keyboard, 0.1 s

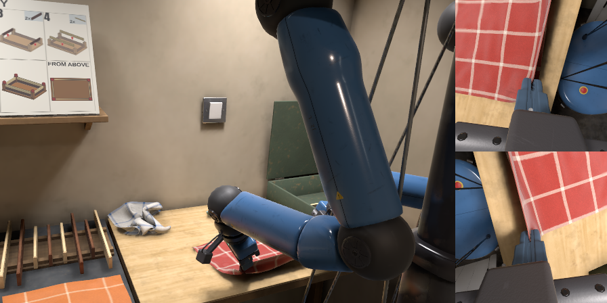R 254 499 916, -35 92 17, -40 -31 86, 2. L 70 491 816, 25 85 46, 49 30 -82, 3. Base. Camera 549, 1 26 97, 100 -5 0

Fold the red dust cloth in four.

R> a3 r3 w2 l1 x2 L> a1 r4 w1 x1
